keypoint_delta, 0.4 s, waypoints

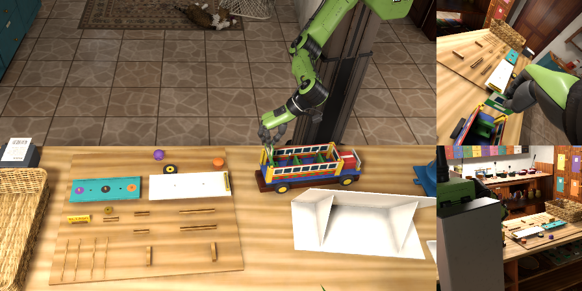R 211 952 953, -5 100 -2, -99 -5 -11, 0, tips 16 36 124, 24 51 126, 7 52 126, -10 43 56. Base. Camera 1172, 3 72 70, 100 -4 0

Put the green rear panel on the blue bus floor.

R499514500497500500506501500t502515495i499498499m499493496r500500500 B500500500
